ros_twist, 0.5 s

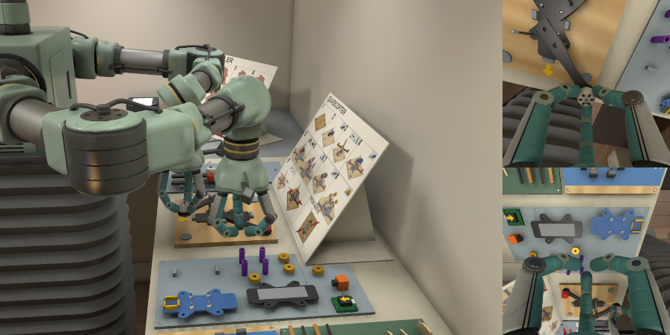R 451 -296 128, 0 1 -100, -87 49 0, 14, tips 0 -16 133, 13 7 132, -12 7 133. L 350 -84 86, 1 0 -100, 72 -69 1, 21, tips 0 19 145, 16 -9 146, -16 -9 145. Base. Camera 364 -1097 572, 12 92 -37, 99 -12 2

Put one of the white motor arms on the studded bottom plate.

right_twist: {linear: {x: 0.000, y: 0.000, z: 0.000}, angular: {x: 0.00, y: 0.00, z: 0.00}}
right_gripper: {position: 0.014}
right_thumb: {thumb_x: 0.000, thumb_y: 0.000, thumb_z: 0.000}
right_index: {index_x: 0.000, index_y: 0.000, index_z: 0.000}
right_middle: {middle_x: 0.000, middle_y: 0.000, middle_z: 0.000}
left_twist: {linear: {x: -0.001, y: 0.000, z: -0.017}, angular: {x: 0.00, y: 0.00, z: -0.01}}
left_gripper: {position: 0.006}
left_thumb: {thumb_x: 0.000, thumb_y: 0.000, thumb_z: 0.000}
left_index: {index_x: 0.000, index_y: 0.000, index_z: 0.000}
left_middle: {middle_x: 0.000, middle_y: 0.000, middle_z: 0.000}
cmd_vel: {linear: {x: 0.000, y: 0.000}, angular: {z: 0.000}}
